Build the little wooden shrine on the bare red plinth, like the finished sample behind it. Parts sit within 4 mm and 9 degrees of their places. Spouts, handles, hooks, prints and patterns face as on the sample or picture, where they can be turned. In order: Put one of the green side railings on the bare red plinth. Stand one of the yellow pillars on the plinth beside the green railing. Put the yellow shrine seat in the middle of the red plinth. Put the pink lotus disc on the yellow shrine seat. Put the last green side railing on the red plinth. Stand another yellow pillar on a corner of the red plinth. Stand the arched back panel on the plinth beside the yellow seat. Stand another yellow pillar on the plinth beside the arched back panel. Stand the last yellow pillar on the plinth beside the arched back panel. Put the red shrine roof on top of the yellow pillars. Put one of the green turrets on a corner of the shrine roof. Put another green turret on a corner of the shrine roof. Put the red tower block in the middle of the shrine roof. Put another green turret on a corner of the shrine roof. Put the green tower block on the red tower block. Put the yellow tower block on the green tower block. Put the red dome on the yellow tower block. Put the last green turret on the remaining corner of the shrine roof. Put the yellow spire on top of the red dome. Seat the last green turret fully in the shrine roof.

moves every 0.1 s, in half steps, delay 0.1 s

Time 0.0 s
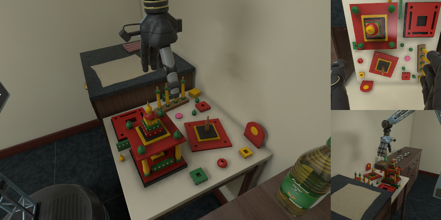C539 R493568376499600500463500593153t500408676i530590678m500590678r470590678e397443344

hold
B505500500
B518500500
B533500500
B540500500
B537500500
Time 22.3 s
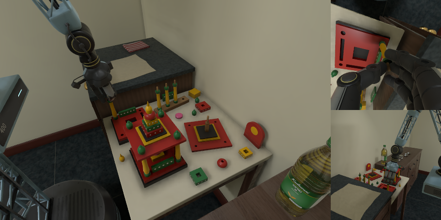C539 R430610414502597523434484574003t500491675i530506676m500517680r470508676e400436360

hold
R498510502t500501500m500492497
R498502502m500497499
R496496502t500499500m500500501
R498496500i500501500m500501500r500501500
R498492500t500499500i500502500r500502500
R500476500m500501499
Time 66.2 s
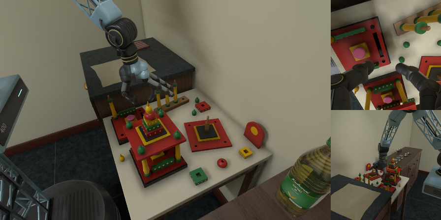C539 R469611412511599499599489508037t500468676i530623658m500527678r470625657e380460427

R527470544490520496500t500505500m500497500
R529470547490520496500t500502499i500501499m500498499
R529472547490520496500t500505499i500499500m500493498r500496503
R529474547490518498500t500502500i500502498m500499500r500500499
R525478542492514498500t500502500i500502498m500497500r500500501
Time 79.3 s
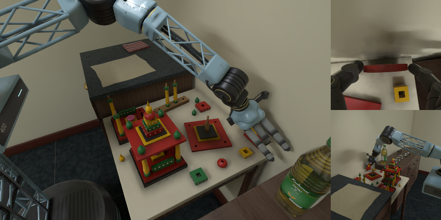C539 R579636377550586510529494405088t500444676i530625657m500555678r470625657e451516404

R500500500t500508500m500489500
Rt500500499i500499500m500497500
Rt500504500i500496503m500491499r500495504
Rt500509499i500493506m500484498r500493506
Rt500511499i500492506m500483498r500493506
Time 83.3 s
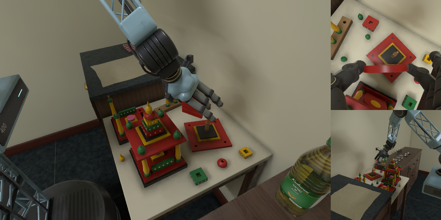C539 R515602386534586538582493443081t500447676i530595676m500551678r470595676e419463402

R468500511502462502500
R472500512500462502500
R472500514500462500500
R472500514500462500500e510506494
R472500512500462502500
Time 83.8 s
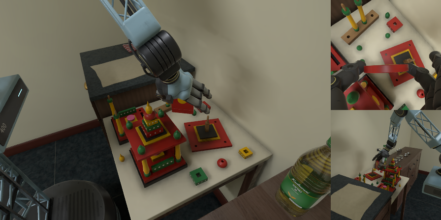C539 R507602390518586548597493476081t500447676i530595676m500551678r470595676e421463398

R472500514500462502500
R474500514500462500500
R474500514500462500500
R474500514500462502500e508510502
R474500516500462502500e508512506
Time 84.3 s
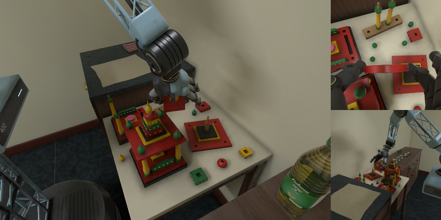C539 R500603393502586551600494507081t500447676i530595676m500551678r470595676e423464397

R474500516500462500500e506510504
R474498516500462500500e506508504
R476498516500462502500
R476500516500462502500
R474502516500462500500
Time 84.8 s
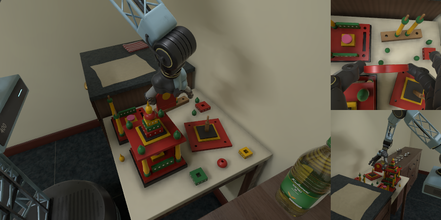C539 R492603398482586547589494545081t500447676i530595676m500551678r470595676e424466399

R474500518500462500500
R474500518500462500500e498510514
R474500518500462502500e498510518
R474500518500462502500e498508516
R474500520500462500500e496506516
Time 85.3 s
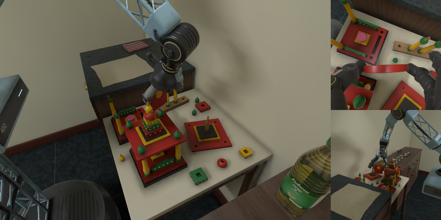C539 R485603402468586539571494571081t500447676i530595676m500551678r470595676e423468401

R474502520500462500500e492506518
R472502520500462500500
R472504520500462500500
R472504520500462500500
R470504519500462502500
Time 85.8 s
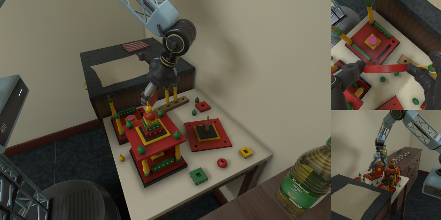C539 R477604406456586526542494591081t500447676i530595676m500551678r470595676e421468405

R468506521500462502500e484506528
R468510521500462500500
R468518521498462500500
R470524519498462500500
R474532518500462500500
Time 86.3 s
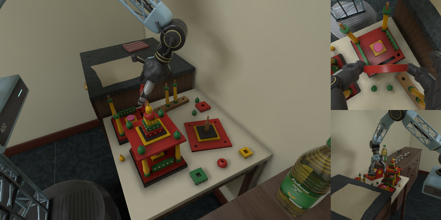C539 R469607411450586509507494600081t500447676i530595676m500551678r470595676e417470412

R478540518500462500500e493524532
R484550512500464500500e499532536
R492556508500466500500
R498554502500470500500
R500546500500476500500
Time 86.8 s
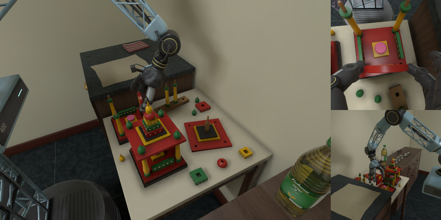C539 R464621414449586490471494596081t500447676i530595676m500551678r470595676e418479421

R500532500500486498500
R500522500
R500510500
hold
hold
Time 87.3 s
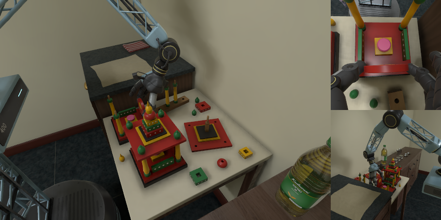C539 R464626414450586487466494594081t500447676i530595676m500551678r470595676e419482422

hold
hold
R500508500
R502516500
R502518500e506518508
R502516500
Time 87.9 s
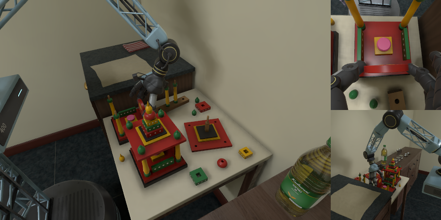C539 R464628414451586487466494594081t500447676i530595676m500551678r470595676e420483422

R500518500
R500518498
R500512498
hold
R500500500500500500500
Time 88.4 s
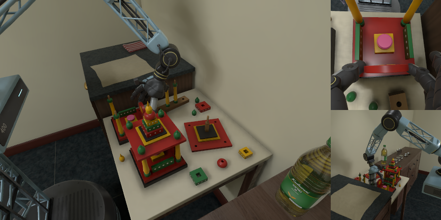C539 R465632414450586487466494594081t500447676i530595676m500551678r470595676e421486423

hold
Rt500508500m500486499
Rt500503500m500495500
R500496500t500501500m500499500
R500476500m500499500
R498456500t500485500i500528482r500528482
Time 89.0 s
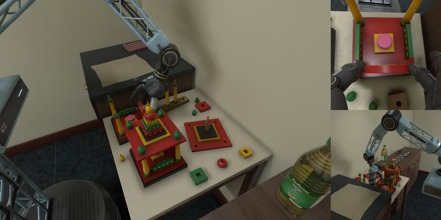C539 R465631414450586487466494594084t500446676i530595676m500553678r470595676e421486423

R498440500t500489500i500527483m500491499r500527483e476464492
R500440498t500496501i500514491m500492500r500514491e476466494
R500454500t500505500i500493504m500490499r500496503
R500470500t500504499i500507495m500512500r500506495
R500486500t500502499i500509493
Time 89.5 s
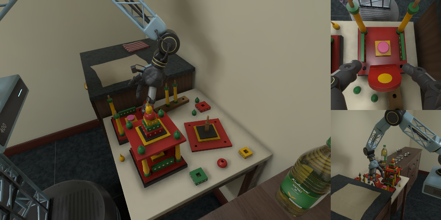C539 R464617414451586488466494594083t500440677i530615665m500545678r470617664e415476421

Ri500510492
Rt500499500m500505500
Ri500504496
hold
Rt500495502i500500499m500505502r500496504
Rt500484503i500488509m500510502r500485511
Rt500473501i500477515m500523501r500475517
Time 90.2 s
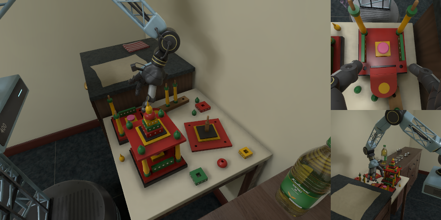C539 R464617414450586487466494594098t500439677i530621660m500560678r470624658e415476421

Rt500477499i500480512m500522500r500478514
Rt500484498i500489505r500481510
Ri500498500m500508499r500488506
Rt500495499i500500499m500506499
Rt500497499i500501499r500497501
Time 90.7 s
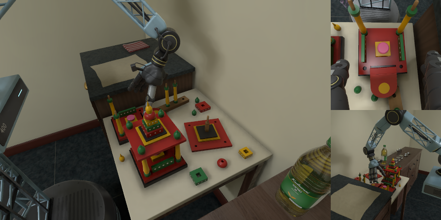C539 R464617414450586487466494594153t500410677i530589681m500587679r470593678e415476421

Rt500500499i500500497m500500499r500497500
R500496498t500504499i500499496m500494499r500494499
R500490498502500498500t500507499i500495496m500491499r500492499
R500486500t500509500i500494498m500490500r500491500
R502484502502498496500t500510500i500492499m500490500r500490500
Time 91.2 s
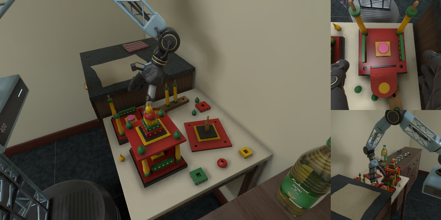C539 R464615414451586488466493594145t500414676i530582679m500582678r470583678e415474420

R506484506502498496500t500509499i500491499m500490500r500490500
R508484506502498494500t500508499i500490499m500490500r500489500
R512486508504498494500t500506500i500490500m500489500r500489500
R514486512504498492500t500507500i500490500m500489500r500489500
R516486514504498492500t500507500i500489500m500489500r500489500
